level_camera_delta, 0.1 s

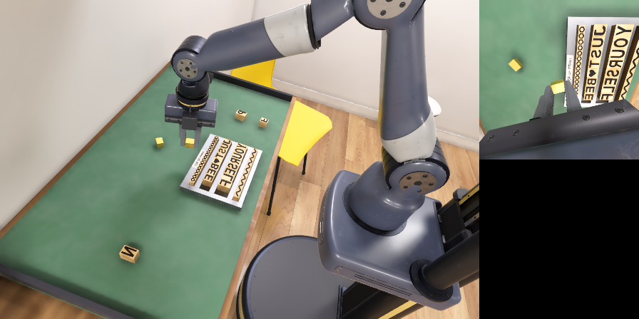R -43 533 535, 0 100 0, 100 0 0, 21. Base. Camera 627, 11 73 67, 99 -15 0

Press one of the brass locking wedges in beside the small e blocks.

R528511448499520499491 B500500500
